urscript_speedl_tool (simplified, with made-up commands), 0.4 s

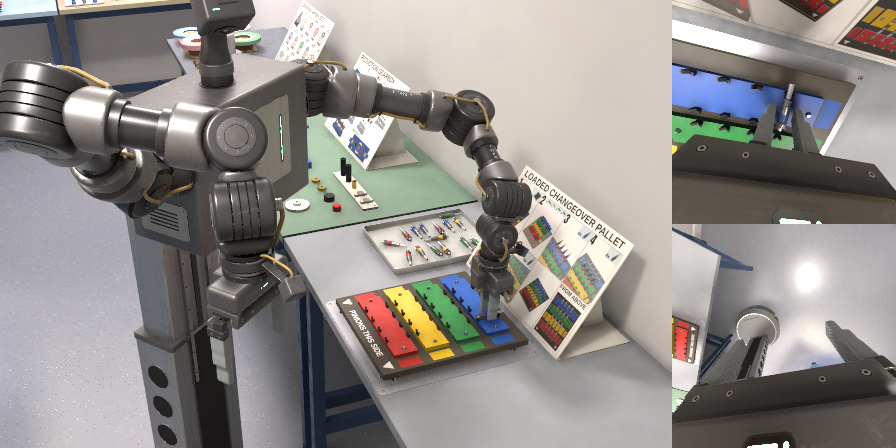R -116 646 820, 0 100 0, -52 0 -85, 110. L 334 1048 1458, 0 100 0, 33 0 -94, 24. Base. Camera 1107, -1 49 87, 100 1 0

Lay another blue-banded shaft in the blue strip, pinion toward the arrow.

right: speedl(in_tool([0.000, 0.000, 0.000, 0.00, 0.00, 0.00]), a=5)
right: rq_move(0)
left: speedl(in_tool([0.056, -0.188, -0.076, 0.00, 0.00, 0.63]), a=5)
left: rq_move(200)
set_base([0.000, 0.000, 0.000])
